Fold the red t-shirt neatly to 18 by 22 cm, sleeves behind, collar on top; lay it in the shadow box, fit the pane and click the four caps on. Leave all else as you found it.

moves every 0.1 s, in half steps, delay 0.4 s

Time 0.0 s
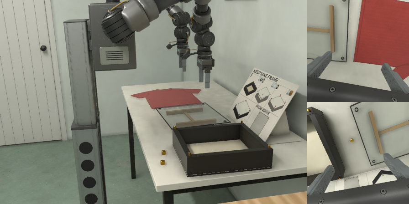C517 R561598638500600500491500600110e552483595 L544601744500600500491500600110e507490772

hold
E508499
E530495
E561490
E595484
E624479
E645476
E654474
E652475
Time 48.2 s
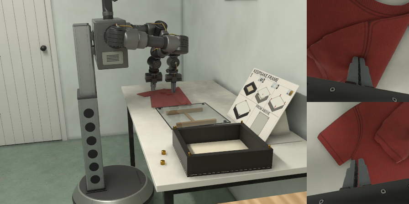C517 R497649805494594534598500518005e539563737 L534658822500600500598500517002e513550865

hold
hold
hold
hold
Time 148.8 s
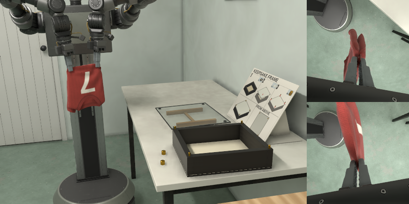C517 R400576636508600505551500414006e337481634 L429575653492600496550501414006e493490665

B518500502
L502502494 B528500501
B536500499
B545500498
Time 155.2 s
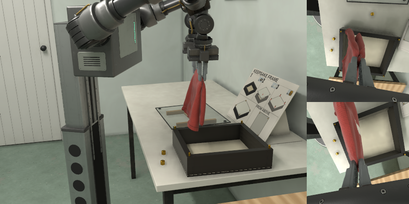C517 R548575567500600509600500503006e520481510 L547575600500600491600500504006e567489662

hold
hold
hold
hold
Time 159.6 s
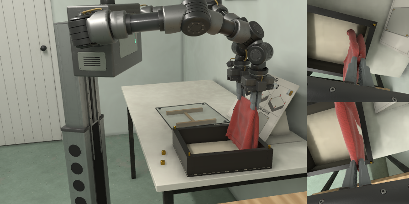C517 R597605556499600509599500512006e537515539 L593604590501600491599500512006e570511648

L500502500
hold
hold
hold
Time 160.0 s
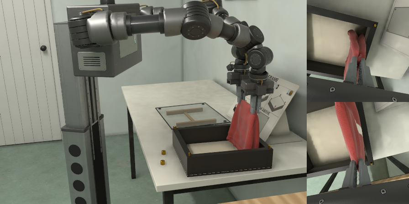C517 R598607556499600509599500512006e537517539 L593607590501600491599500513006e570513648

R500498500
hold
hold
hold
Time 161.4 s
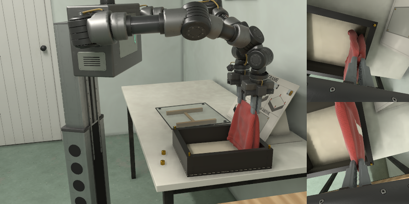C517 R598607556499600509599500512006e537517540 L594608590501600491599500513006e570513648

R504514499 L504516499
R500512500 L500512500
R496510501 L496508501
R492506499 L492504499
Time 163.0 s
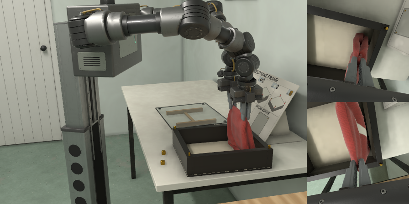C517 R587613555504599509599495513006e535515525 L583613588506599492599495513006e571517648

R465522493501500496500 L463522495e496518484
R465526496 L465526496501500496500e498520488
R469524496500500498500e490520473 L471524498
R475520497499500496500e493514481 L475520497499500496500
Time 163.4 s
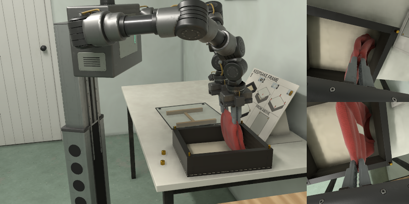C517 R578617554508599510599490513006e531515513 L574617587510599492599491513006e570518645

R479520497e494514483 L480518499
R488510500e497506490 L488510498500500498500
R492508499e497506494
hold
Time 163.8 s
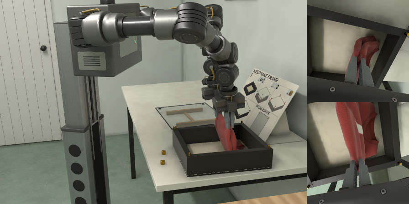C517 R572622553510599510599488513006e530519508 L568622586513599493599488512006e569522643

hold
hold
L498500500
L498500500
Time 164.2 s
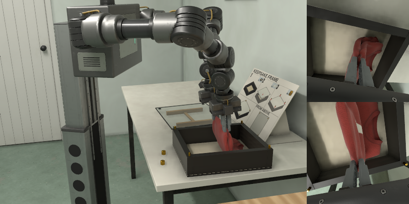C517 R570624553511599510598488513006e529520507 L566624586513599492598488512006e569524642

hold
hold
hold
R494504501 L496502501
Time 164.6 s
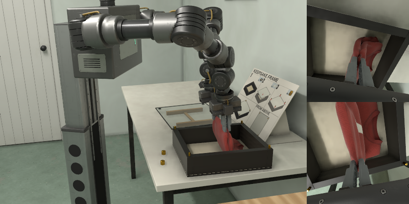C517 R570623553511599510598488513006e529519507 L566624586513599492598488512006e569524642

R490508499 L490508499
R486512498 L484512498
R484514498502500498500 L480516499502498498500
R478518499 L478518499501498496500
R475522497501500496500 L475520497
R473524495 L475522497499500496500
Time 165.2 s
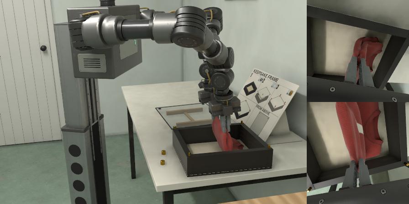C517 R569624553511599510598488513006e529520507 L565624586513599492598488512006e569524642

R473524495 L473526497
R473526497500500498500 L471528498
R471528498 L471528496500500498500
R471530498499500496500 L471530496
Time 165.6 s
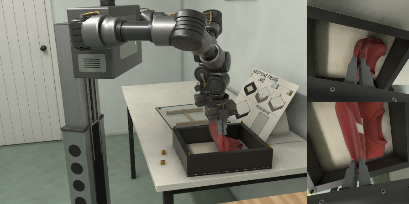C517 R565628552513599511598486513006e528523504 L561628586515599493598486513006e568528639

R469532496e490532483 L469530496499500496500
R471532496e485544478 L471532496
R471532496502500498500 L471532498
R473532495 L473532497502500498500
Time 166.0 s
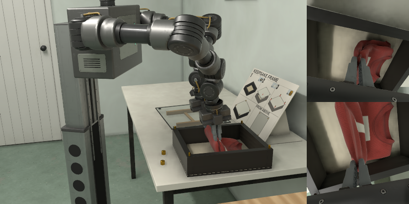C517 R560633552514598511598485513006e527527501 L556633585516598493598485513006e566533636

R473532497 L473532495
R474530499 L475530497
R475530497 L478530499e488522483
R480530499 L480530499
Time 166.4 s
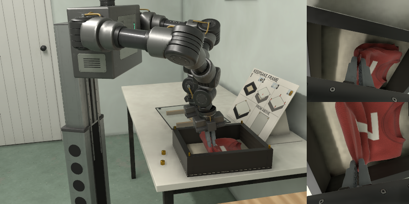C517 R555639551515598511598483513006e524533498 L551639584518598493598483513006e565537633

R481528496 L480528499
R486524498 L484526498
R486522498 L488522498
R490520499500500498500 L490520499
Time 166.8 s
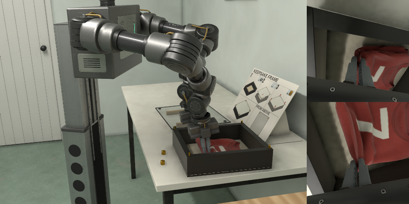C517 R550645550516598512598483512006e523538497 L546645584519598494598482512006e562542629

R492516499 L490514499
R494510501 L494508501
L498504500
hold
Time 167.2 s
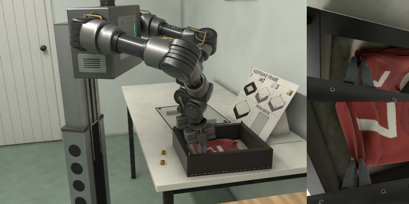C517 R547650550516598511598483512006e522542496 L543650583519598494598482512006e560547628

hold
hold
R498500498500500500508 L498500500500500500508
R496498499498500502516 L494500499500500500516
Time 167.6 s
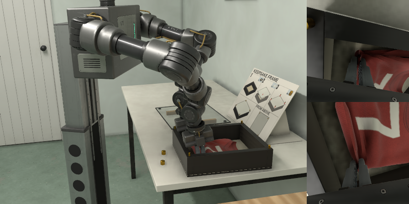C517 R546652550517598511598482512006e521544496 L542652583519598493598482512006e560549627

R494498497 L492500499
R492498499500500500500 L490498499
R492498499 L494496499
R494496501 L494494499
R496486499 L496486499
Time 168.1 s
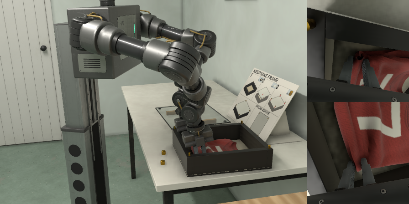C517 R545652550516598511598483512022e521544496 L541652583519598493598482512022e559549627

R496476499 L494476501
R494466499498500502500 L494466499498500502500
R492460501499500506500 L494460499499500504500
R492452501499500508500 L494452499499500506500e513460506
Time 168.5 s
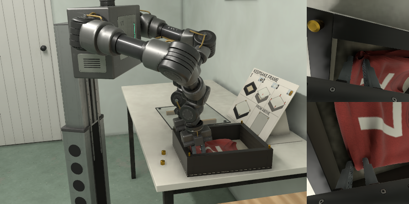C517 R544651549516598511598482512022e521544495 L540651583519598494598482512022e559549626

R494444501499500510500 L492446501499500510500e515452510
R496436501500500512500 L496436501500500512500
R500428500498500512500 L499428504500500512500
R509420495495500511500 L507420521501500510500
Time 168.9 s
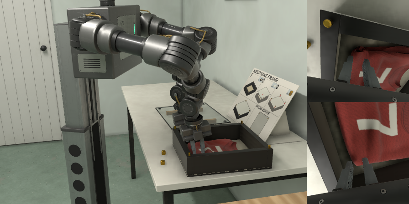C517 R543645549514598511598485512022e521539494 L539645583517598493598484512022e560545627

R521416491493500507500 L514418545505500509500
R529420488491500507500e508424517 L520422558507500509500
R529428488491500507500 L520430560507498509500
R526442486491500507500 L517442556507498509500
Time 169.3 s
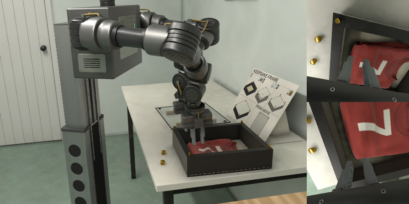C517 R542632549507599510599492512022e522529494 L538632583510599492599491512022e563535630

R524454487491500505500 L515454551507500507500
R521470489493500505500 L514468543507500505500
R517480492 L510482533505500505500
L505492520
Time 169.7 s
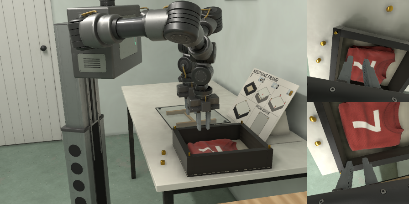C517 R547617547503600504599497513022e524516497 L541617594504600496599496513022e568523640

R504496497498500500500 L503498508
hold
R500500500
hold
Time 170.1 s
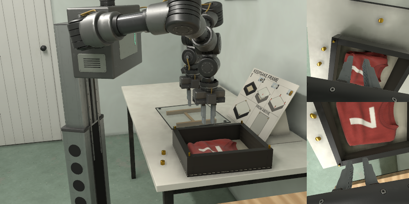C517 R551612545500600501599500513022e524510500 L544612601500600499599500513022e571517649

R508508501500500500504 L508506499502500500504e499498496
R522520499 L522520497e499504496
R538536497498500500509 L540534495502500500510e500516498
R552548497 L554546493504500499500e502532500
R562554498498500498506 L563554492504500501506e502540500
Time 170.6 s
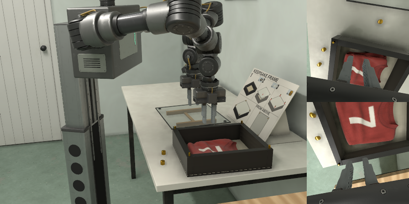C517 R551611545500600500599500513022e525510501 L544612602500600500599500513022e571517650

R566558497498500498500 L567558491504500501500e499538492
R566558497496500499506 L567558491504500499506
R562556498 L563554490504500497500
R556552499498500498504 L557550490504500499504
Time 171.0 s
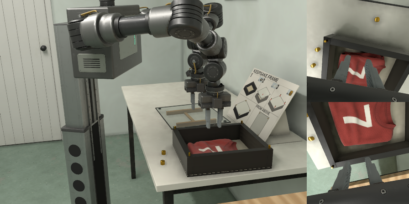C517 R559618544499600499599501513038e528516506 L552618601500600502599500513038e571522649

R548544498 L550542493
R534530498497500496500 L534530496
R516514498 L516516498500500498500
hold
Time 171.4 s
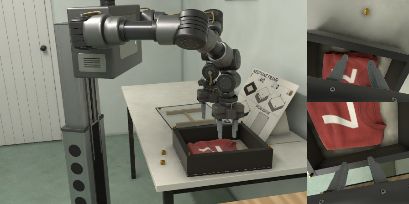C517 R570628544499600497599501513044e532523514 L563628599499600505599500513044e571527647

hold
hold
hold
R502506502 L502504500
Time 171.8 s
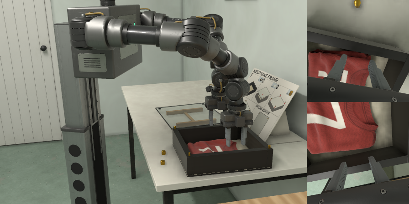C517 R578635543501600496599500513048e534529520 L570635598499600506599500513048e570532645

R500510502 L502508502
R498514500 L500512502
R498512498 L498512500
R500512498 L498514500
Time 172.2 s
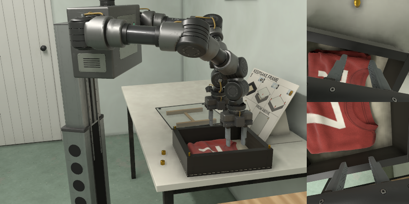C517 R577635543501600496599500513048e534529520 L570635598499600506599500513048e570532645

R500512500 L498514500
R500514500 L500514502
R500514500 L500512500
R500512500 L500512500
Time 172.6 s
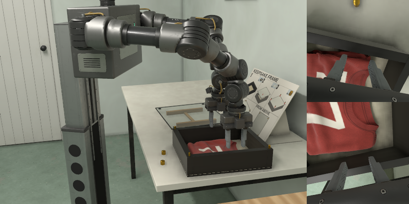C517 R577637543501600496599500513048e534531520 L570637598500600506599500513048e569533645

R500512500 L500512500
R500512500 L500512500
R500512498 L500512502
R500512500 L498512502
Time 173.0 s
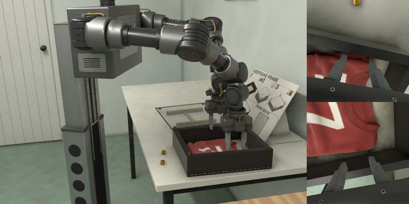C517 R577640543501600496599500513048e534533521 L570639598499600506599500513048e569535644

R498514500 L498514502
R498514500 L500514500
R500512498 L500512500
R502512498 L500512502
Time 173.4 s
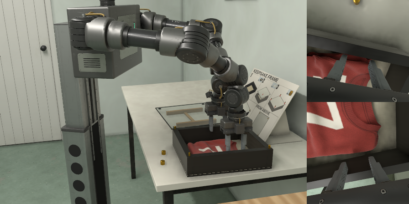C517 R577642543501600496599500513048e534535522 L570642598499600506599500513048e569538644

R500512500 L500512502
R498512500500500502500 L500514502
R500512500 L500512500
R500514500 L498512500
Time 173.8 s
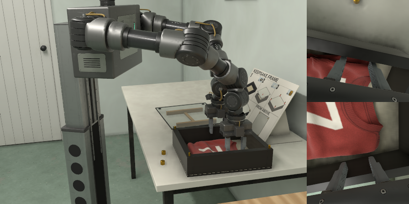C517 R577645543501600496599500513048e534537522 L570644599499600506599500513048e568539644

R500514500 L500512500
R500512498 L500512500
R500512498 L500512500
R500512500 L498512502
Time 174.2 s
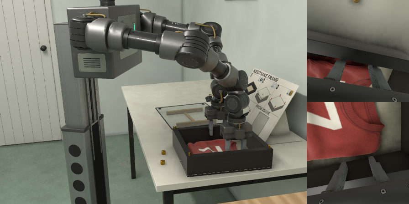C517 R577647543500600496599501513048e534539523 L570647599499600506599500513048e568541644

R500512500 L498514502
R500512500 L500512502
R500512500 L500512500
R500512500e494520497 L500512500
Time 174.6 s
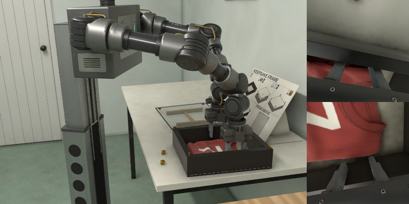C517 R577649543500600496599500513048e534541524 L570649599499600506599500513048e568543643

R500512500 L500514500e497504492
R500514500 L500514500
R500512500 L500512500
R498514500 L498512500
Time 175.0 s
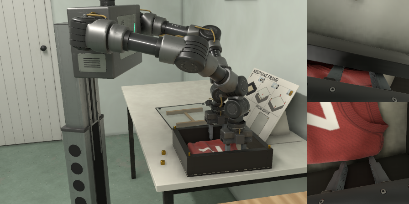C517 R577652543500600496599500512048e533543525 L570652599499600506599500513048e567545643

R498512500 L500512500
R500512500 L500512500
R500508500 L500508500
hold
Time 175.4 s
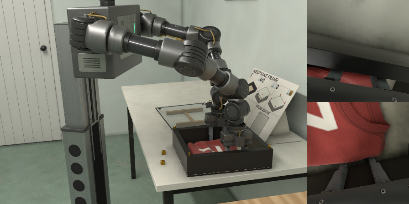C517 R578655543500600496599500513048e533547526 L570655599499600506599500513048e566546642

R500500500 L500500500
hold
hold
hold
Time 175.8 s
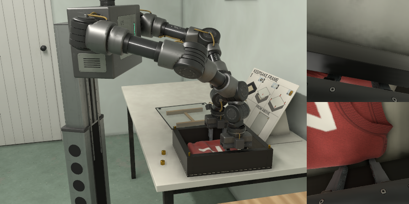C517 R577656543500600496599500513048e533548527 L570656599500600506599500513048e566547642

hold
hold
hold
L500500498
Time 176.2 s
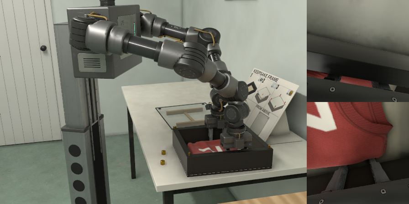C517 R577656543500600496599500513048e533548526 L570656599500600506599500513048e566547642

R500500502502500500500 L499500496
R501500504 L499500492498500500500
R499500508504500499500 L499500490496500501500
R499500510 L500500488494500501500
R497500510504500499500 L500500488494500501500
R497500510504500499500 L502500488494500499500
R497500508504500501500 L502500488
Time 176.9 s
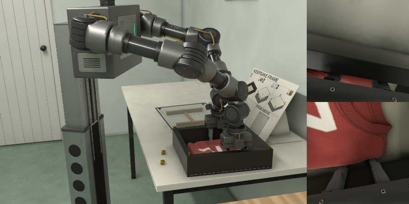C517 R577656543500600497599500513048e532548526 L570656598500600506599500513048e566547641

R499500508504500501500 L500500486494500499500
R499500508504500501500 L500500486
R499500508504500499500 L501500490494500499500
R499500506 L501500492
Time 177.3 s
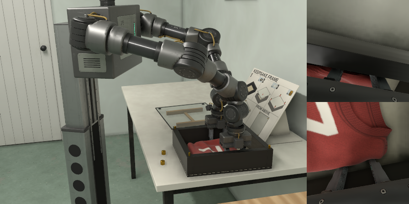C517 R577656545501600499599499513048e532548525 L571656596500600502599500513048e566548642

R499500504502500500500 L501502494
hold
L500500498
hold
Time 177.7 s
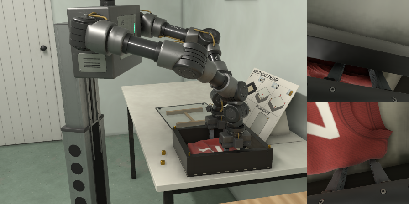C517 R577656547500600502599500513048e532548525 L571656594500600498599500513048e566548643

hold
hold
R501498496 L499500506
R501496490498500500500 L498498512
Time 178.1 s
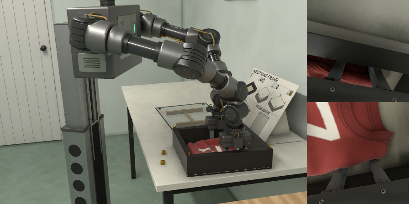C517 R577656547500600503599500513048e532548525 L571656593500600498599500513048e566548642

R502494484496500501500 L498496518502502502500
R502494484494500501500 L499492520504502501500
R502486486494500501500 L499486520506500501500
R501476490494500499500 L498476516508500501500
R499458494 L499460508508500501500
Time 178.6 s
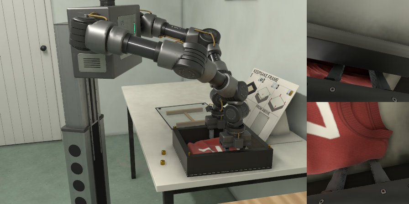C517 R577656546500600502599500513048e532548525 L571656595500600498599500512048e567548644

R500444498496500501500 L498442502508500501500
R500426500496500501500 L498426500e510440501
R500416502 L500414500
R498414500 L501416504502500500500
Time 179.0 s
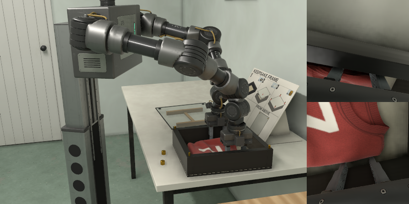C517 R577652543500600498599500512048e533544523 L571652598499600503599500512048e568545644

R498420500 L500422500
R500436500 L500436500
R500454500 L502452500
R500474502 L500474500
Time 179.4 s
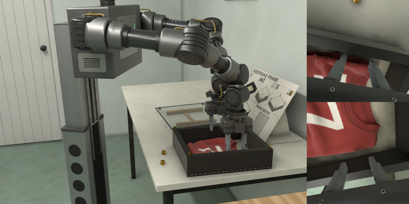C517 R578639543501600496599500512048e533536520 L571638598499600505599500512048e569536645

hold
hold
hold
hold
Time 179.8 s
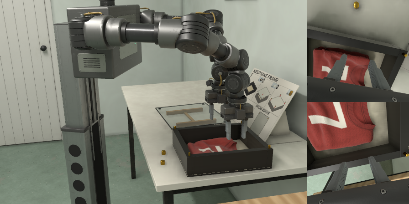C517 R577627543500600496599500512048e533526517 L571627598500600505599500512048e570527647

B500500504
B500500514
R500500500 B500500529
R500500504 L500500504 B500500545
R503500506498500500500 L501500506 B500500558
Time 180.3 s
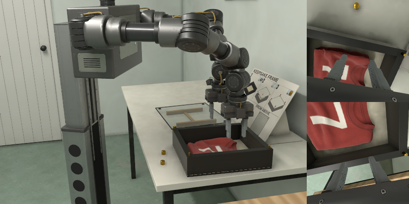C517 R578626544500600497599500513048e533525517 L571627598499600505599500512048e570526647

B500500568
R500498504 L500500504 B500500574
B500500577
B500500575
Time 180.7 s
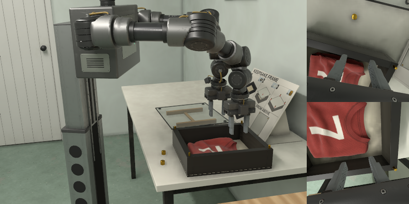C517 R585627559501600497597500524048e544525528 L571627613499600506597500524048e566526661

B500500569
R500500500 B500500561
B500500549
R499500496 B500500535
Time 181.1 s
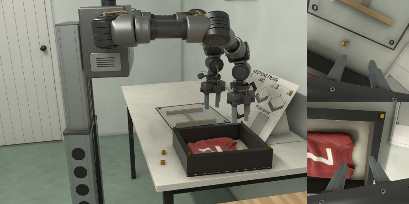C517 R592626588501600496591501542048e556525546 L569627637498600505591500542048e556526681

L499498496 B500500520
R500500494
L500498494
L501500496
